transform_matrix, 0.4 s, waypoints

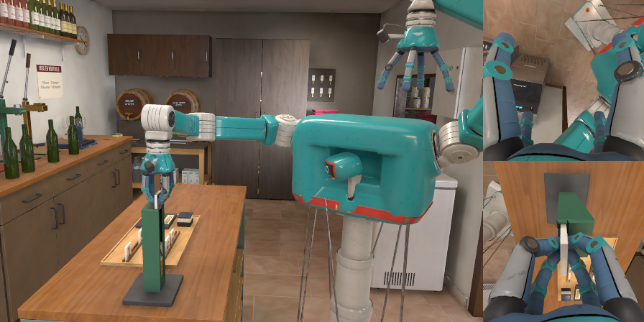R 585 -345 263, 2 -1 -100, -21 -98 1, 7, tips 0 -10 123, 11 0 122, 0 10 123, -11 0 122. L 298 193 570, 0 0 -100, 0 -100 0, 126, tips 0 73 123, 73 0 123, 0 -73 123, -73 0 123. Base. Camera 1268 394 574, -80 -56 -20, -57 82 2
right matrix: 0.978 -0.207 0.023 0.585 -0.206 -0.978 -0.012 -0.345 0.025 0.007 -1.000 0.263; gripper: 0.007; thumb: 0.000 -0.010 0.123; index: 0.011 0.000 0.122; middle: 0.000 0.010 0.123; ring: -0.011 0.000 0.122
left matrix: 1.000 0.000 -0.003 0.298 0.000 -1.000 -0.001 0.193 -0.003 0.001 -1.000 0.570; gripper: 0.126; thumb: 0.000 0.073 0.123; index: 0.073 0.000 0.123; middle: 0.000 -0.073 0.123; ring: -0.073 0.000 0.123
base: 0.000 0.000 0.000

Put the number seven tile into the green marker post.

right matrix: 0.978 -0.207 0.023 0.585 -0.206 -0.978 -0.012 -0.345 0.025 0.007 -1.000 0.260; gripper: 0.000; thumb: 0.000 0.002 0.116; index: -0.008 0.000 0.111; middle: 0.000 -0.011 0.110; ring: 0.007 0.000 0.111
left matrix: 1.000 0.000 -0.001 0.299 0.000 -1.000 0.000 0.193 -0.001 0.000 -1.000 0.570
base: 0.000 0.000 -0.001
